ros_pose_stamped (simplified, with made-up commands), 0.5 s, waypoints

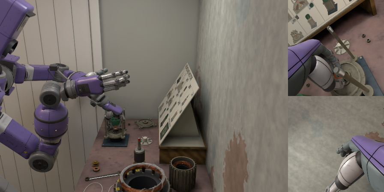R 545 -237 489, 83 53 17, 52 -85 10, 96, tips 15 -12 123, 21 106 124, 4 106 125, -13 107 122. L 567 162 87, 0 2 -100, -100 8 0, 23, tips 17 -25 124, 24 -64 126, 7 -63 125, -11 -43 56. Base. Camera 483 -1164 747, 16 92 -35, 98 -18 0
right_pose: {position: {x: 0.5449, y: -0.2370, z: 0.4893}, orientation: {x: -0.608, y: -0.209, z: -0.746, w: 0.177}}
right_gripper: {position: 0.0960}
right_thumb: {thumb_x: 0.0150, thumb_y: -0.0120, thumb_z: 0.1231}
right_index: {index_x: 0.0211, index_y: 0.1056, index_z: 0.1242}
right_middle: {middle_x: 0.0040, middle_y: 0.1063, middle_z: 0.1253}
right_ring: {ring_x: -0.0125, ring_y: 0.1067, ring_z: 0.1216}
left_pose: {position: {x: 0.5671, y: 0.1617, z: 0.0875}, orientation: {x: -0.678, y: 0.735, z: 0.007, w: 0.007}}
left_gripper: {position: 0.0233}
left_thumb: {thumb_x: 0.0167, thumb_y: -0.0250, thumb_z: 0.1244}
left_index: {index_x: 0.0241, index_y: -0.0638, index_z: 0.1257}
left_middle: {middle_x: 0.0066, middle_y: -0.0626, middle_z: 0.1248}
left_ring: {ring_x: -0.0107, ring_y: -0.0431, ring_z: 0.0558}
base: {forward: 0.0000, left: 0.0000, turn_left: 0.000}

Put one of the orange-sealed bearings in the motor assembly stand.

right_pose: {position: {x: 0.5448, y: -0.2374, z: 0.4891}, orientation: {x: -0.608, y: -0.208, z: -0.746, w: 0.176}}
left_pose: {position: {x: 0.5671, y: 0.1617, z: 0.0708}, orientation: {x: -0.678, y: 0.735, z: 0.006, w: 0.007}}
left_gripper: {position: 0.0085}
left_thumb: {thumb_x: 0.0167, thumb_y: -0.0389, thumb_z: 0.1214}
left_index: {index_x: 0.0233, index_y: -0.0564, index_z: 0.1234}
left_middle: {middle_x: 0.0056, middle_y: -0.0586, middle_z: 0.1238}
left_ring: {ring_x: -0.0108, ring_y: -0.0432, ring_z: 0.0558}
base: {forward: -0.0007, left: 0.0001, turn_left: 0.000}
